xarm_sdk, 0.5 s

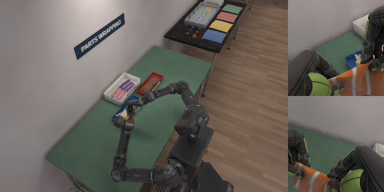R 525 -59 198, 7 47 -88, 99 5 11, 0, tips 15 36 125, 23 50 126, 4 51 125, -12 47 122, -28 49 110. L 524 17 179, 7 -36 -93, -99 5 -10, 0, tips 14 -38 125, 20 -53 126, 4 -52 126, -13 -47 122, -27 -49 110. Base. Camera -92 679 1407, 37 -57 -73, -85 -53 -1
right.set_servo_cartesian([524.9, -59.5, 198.5, 173.2, -27.6, 96.1])
right.set_gripper_position(0)
right.move_thumb(15.4, 35.9, 124.7)
right.move_index(23.4, 49.7, 125.6)
right.move_middle(4.4, 50.6, 125.2)
right.move_ring(-12.3, 47.0, 121.7)
right.move_little(-27.6, 49.3, 109.5)
left.set_servo_cartesian([524.1, 17.3, 179.1, -174.0, -20.7, -95.2])
left.set_gripper_position(0)
left.move_thumb(14.4, -38.3, 125.4)
left.move_index(20.4, -53.0, 126.2)
left.move_middle(3.9, -51.6, 126.2)
left.move_ring(-12.8, -47.2, 122.0)
left.move_little(-27.3, -48.8, 109.6)
base.move(0.0, 0.0, 0.0)

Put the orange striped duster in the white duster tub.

right.set_servo_cartesian([524.6, -60.0, 198.9, 173.1, -27.7, 96.2])
right.move_thumb(16.6, 55.0, 117.8)
right.move_index(20.1, 37.7, 121.1)
right.move_middle(3.9, 45.7, 123.2)
right.move_ring(-12.3, 46.6, 121.5)
right.move_little(-27.5, 49.3, 109.5)
left.set_servo_cartesian([524.1, 17.3, 179.0, -174.0, -20.6, -95.1])
left.move_thumb(16.9, -61.1, 116.3)
left.move_index(19.6, -38.6, 120.3)
left.move_middle(4.5, -45.1, 123.0)
left.move_ring(-12.8, -47.0, 122.0)
left.move_little(-27.1, -49.2, 109.6)
base.move(31.4, -130.2, -0.1)
